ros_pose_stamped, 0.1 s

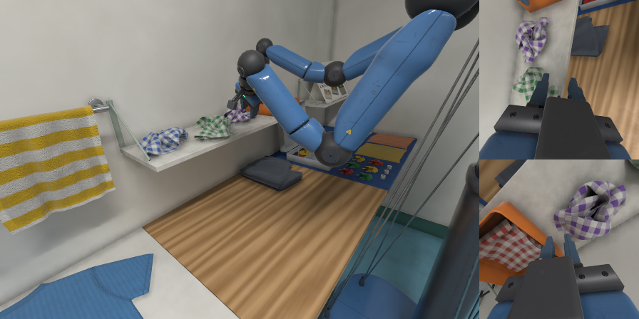R 722 -31 1228, 21 7 -98, 42 90 15, 22. L 564 206 1235, 50 -51 -70, -81 0 -58, 40. Base. Camera 26 834 1408, 63 -66 -41, -74 -67 -6
right_pose: {position: {x: 0.7221, y: -0.0311, z: 1.2279}, orientation: {x: 0.220, y: 0.969, z: 0.058, w: 0.094}}
right_gripper: {position: 0.0220}
left_pose: {position: {x: 0.5638, y: 0.2056, z: 1.2351}, orientation: {x: -0.591, y: 0.708, z: -0.385, w: 0.032}}
left_gripper: {position: 0.0398}
base: {forward: 0.0000, left: 0.0000, turn_left: 0.000}

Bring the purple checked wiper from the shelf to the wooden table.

right_pose: {position: {x: 0.7262, y: -0.0266, z: 1.2165}, orientation: {x: 0.167, y: 0.981, z: 0.035, w: 0.092}}
left_pose: {position: {x: 0.5462, y: 0.2171, z: 1.2204}, orientation: {x: -0.582, y: 0.707, z: -0.401, w: 0.025}}
base: {forward: 0.0000, left: 0.0001, turn_left: 0.000}
